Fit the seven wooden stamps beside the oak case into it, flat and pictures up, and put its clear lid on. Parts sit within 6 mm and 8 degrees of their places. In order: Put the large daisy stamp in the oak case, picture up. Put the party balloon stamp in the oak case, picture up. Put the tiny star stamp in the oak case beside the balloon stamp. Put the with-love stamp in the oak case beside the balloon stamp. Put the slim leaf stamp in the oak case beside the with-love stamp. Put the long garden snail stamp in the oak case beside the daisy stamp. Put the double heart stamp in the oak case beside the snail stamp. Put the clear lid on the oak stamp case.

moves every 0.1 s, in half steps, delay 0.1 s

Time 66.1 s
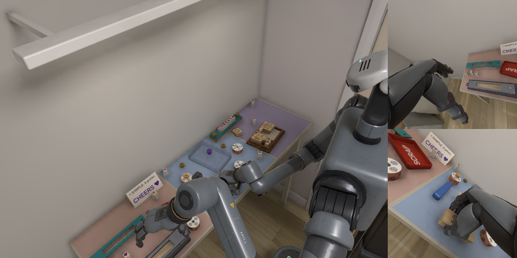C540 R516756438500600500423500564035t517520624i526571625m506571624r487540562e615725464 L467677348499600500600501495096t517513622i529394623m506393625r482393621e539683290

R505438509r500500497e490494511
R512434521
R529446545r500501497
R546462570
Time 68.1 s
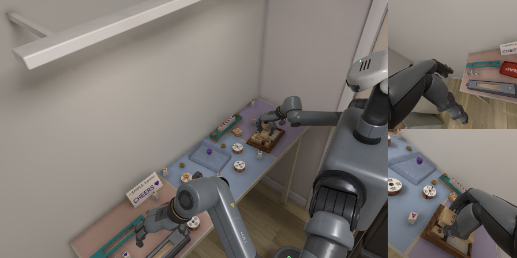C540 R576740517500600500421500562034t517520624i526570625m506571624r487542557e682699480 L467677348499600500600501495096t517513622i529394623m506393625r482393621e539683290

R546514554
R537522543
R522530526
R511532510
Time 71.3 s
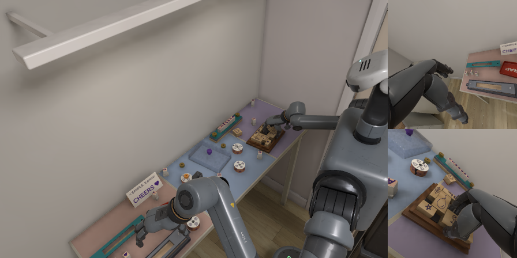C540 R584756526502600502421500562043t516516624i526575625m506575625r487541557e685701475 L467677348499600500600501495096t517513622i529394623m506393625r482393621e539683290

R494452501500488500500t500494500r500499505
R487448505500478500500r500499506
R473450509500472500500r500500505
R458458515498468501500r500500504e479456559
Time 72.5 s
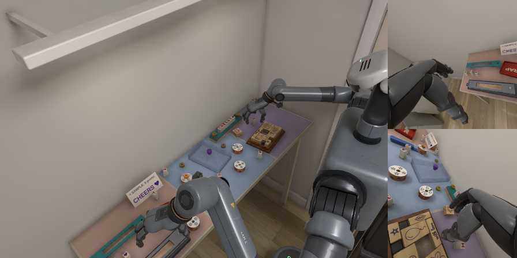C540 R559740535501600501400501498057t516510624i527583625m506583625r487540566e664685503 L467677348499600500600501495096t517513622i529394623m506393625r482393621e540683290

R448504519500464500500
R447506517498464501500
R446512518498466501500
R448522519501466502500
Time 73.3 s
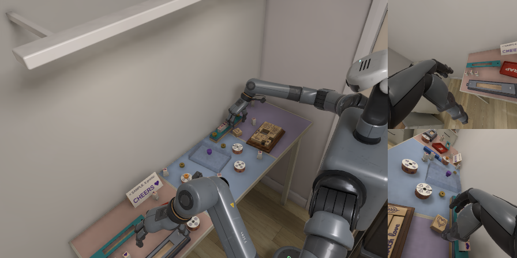C540 R540751542500600499412500452057t516510624i527583625m506583625r487540566e631692507 L467677348499600500600501495096t517513622i529394623m506393625r482393621e540683290

R502524499
R503506501500500500500
hold
hold
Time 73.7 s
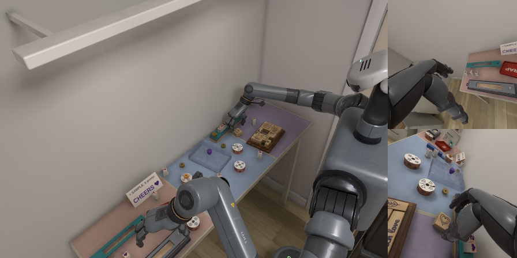C540 R540754542500600500413500451057t516510624i527583625m506583625r487540566e630693507 L467677348499600500600501495096t517513622i529394623m506393625r482393621e540683290

R498516497t500502500i500498500m500497500
R500530493t500505500i500496500m500495500
R501534495502498499500m500495500
R501528497t500504500i500495500m500495500
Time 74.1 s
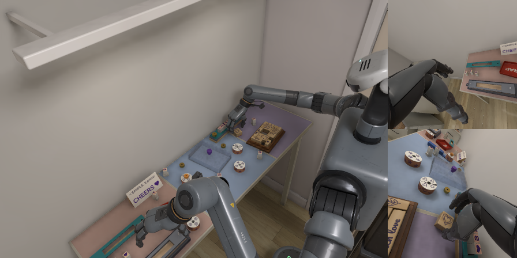C540 R540759541501600500413501451050t516513624i527580625m506579625r487540566e630695506 L467677348499600500600501495096t517513622i529394623m506393625r482393621e539683290

R500520500500500500500t500504500i500495500m500495500
R500512500t500504500i499494500m500495500
Rt500504500i499494500m500495500
Rt500504500i499493500m500495500
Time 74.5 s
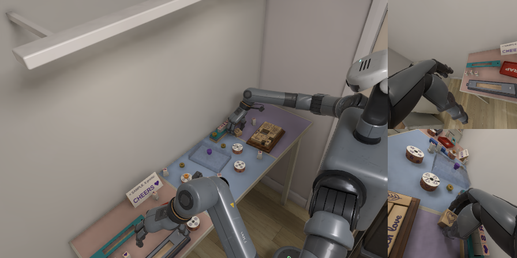C540 R540762541501600500413501451040t516517624i526574625m506573625r487540566e629695505 L467677348499600500600501495096t517513622i529394623m506393625r482393621e539683290

Rt500505500i499493500m500494500
Rt500501499i500497499m500499499
Rt501507499i500497499m500498499r500500499
R500498500t501513498i500495498m500496498r500500497
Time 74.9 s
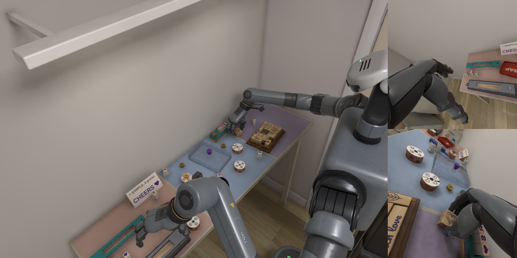C540 R540762541501600500413501451037t516517624i526570625m506570625r487540566e629696505 L467677348499600500600501495096t517513622i529394623m506393625r482393621e539683290

R500486500t502515497i500493498m500495498
R500472500m500494498r500500497
R502458499t501514497i499492498m500493498r500500497
R503448498500502500500t501514498r500500497
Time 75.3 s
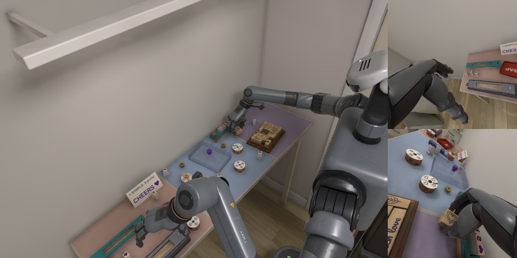C540 R540757541501600500413501451034t517519623i526570625m506570624r487540562e630694506 L467677348499600500600501495096t517513622i529394623m506393625r482393621e539683290

R506440499500512500500r500500497e535478512
R512440497500526500500
R525450495498534501500r500501497
R536464490498536501500
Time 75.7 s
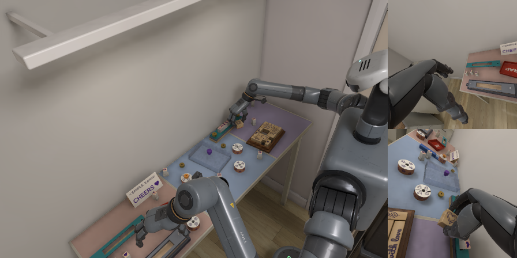C540 R543745540501600500406501466034t516519624i526570624m506570624r487541559e641690508 L467677348499600500600501495096t517513622i529394623m506393625r482393621e539683290

R543476491500536500500
R543484491500538500500r500501499
R542492489498538501500
R542496489498538501500
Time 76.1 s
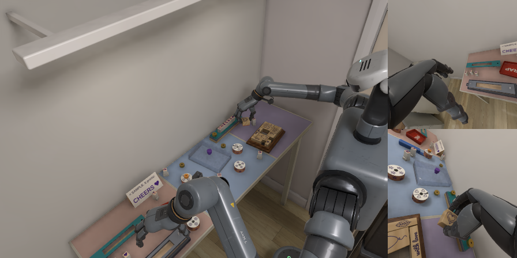C540 R552740538500600500400500494034t516519624i526570624m506570624r487542557e657686506 L467677348499600500600501495096t517513622i529394623m506393625r482393621e539683290

R543498491500538500500
R543500491500536500500
R542502489500536500500
R544504488500538500500
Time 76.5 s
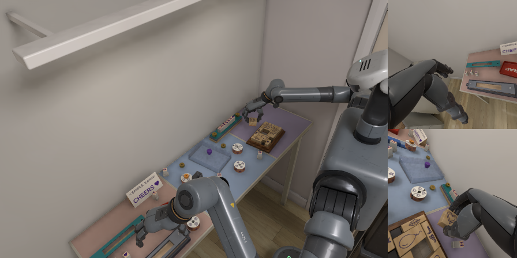C540 R562740536500600500403500523034t516519624i526570624m506570624r487542557e669684501 L467677348499600500600501495096t517513622i529394623m506393625r482393621e539683290

R545506490498538501500
R547508489497538499500
R547516489499536498500
R545524490500534500500
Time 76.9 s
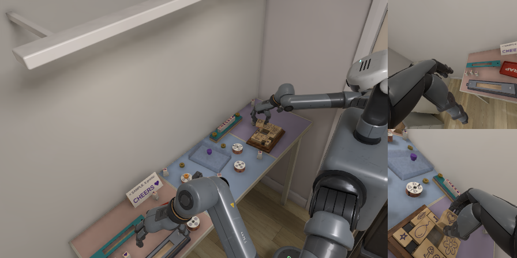C540 R572742533500600500413500549034t516519624i526570624m506570624r487542557e678687493 L467677348499600500600501495096t517513622i529394623m506393625r482393621e539683290

R531530493500526500500
R514532496499516498500
R504522500
R500508500502502499500
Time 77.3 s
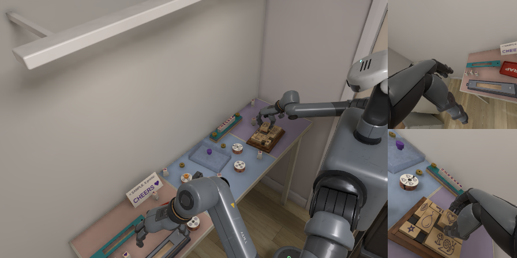C540 R576747532500600499421500561034t516519624i526570624m506570624r487542557e680691488 L467677348499600500600501495096t517513622i529394623m506393625r482393621e539683290

hold
hold
R500508500
R498516501501498497500
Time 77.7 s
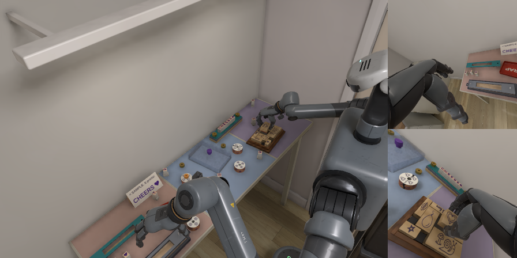C540 R576748532500600501421500561034t516519624i526570624m506570624r487542557e680692488 L467677348499600500600501495096t517513622i529394623m506393625r482393621e539683290

R498516501
R498512501500500500500
R500512500
R502514499
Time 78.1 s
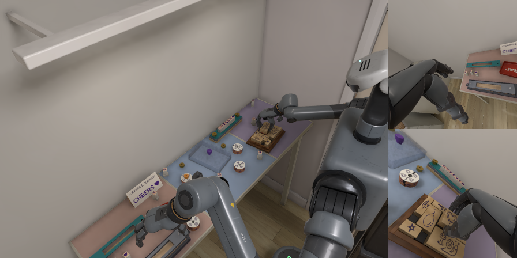C540 R576752533501600501421500561034t516519624i526570624m506570624r487542557e679694488 L467677348499600500600501495096t517513622i529394623m506393625r482393621e539683290

R502514499
R500514500
R500510500
hold
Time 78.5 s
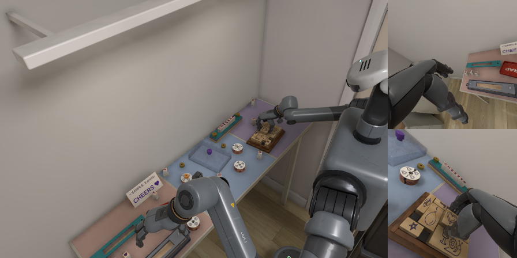C540 R576754533501600501421500561034t516519624i526570624m506570624r487542557e679695487 L467677348499600500600501495096t517513622i529394623m506393625r482393621e539683290

hold
Rt501507499i500496499m500497499
R501502502t500499500i500499500m500499500
Ri500501500m500501500
Rt500499500i500502500m500502500
R500498500t500499500i500503500m500503500
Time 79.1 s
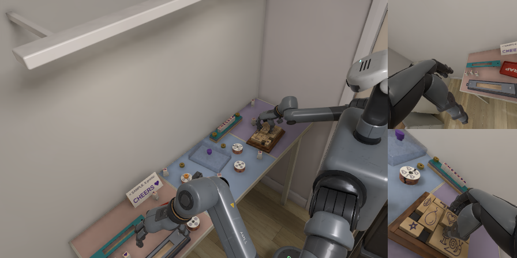C540 R576754533501600501421500561038t516517624i526571624m506571624r487542557e679695487 L467677348499600500600501495096t517513622i529394623m506393625r482393621e539683290

R500494500t500497500i500503500m500503500
R500480500t500496500i500504500m500503500
R500466500t500499500i500504500m500504500r500499504
R500458500r500499505
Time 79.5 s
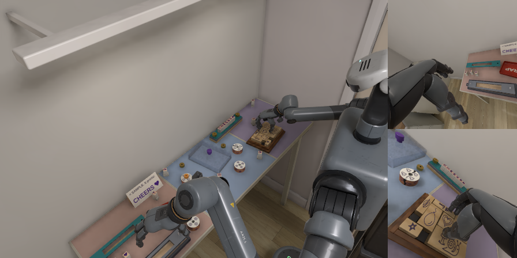C540 R576750533501600501421500561045t516514624i526575625m506575624r487542558e680693488 L467677348499600500600501495096t517513622i529394623m506393625r482393621e539683290

R499458498t501502500i500502500r500499505
R499472498r500499505
Rr500499505
hold
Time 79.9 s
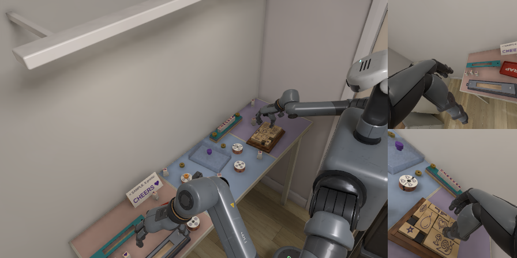C540 R576744532501600501421500561045t517516624i526577625m506577625r487540565e680691489 L467677348499600500600501495096t517513622i529394623m506393625r482393621e539683290

hold
R488490495500498500500t500499500i500502500m500502500
R475480489500496500500
R459480482500492500500
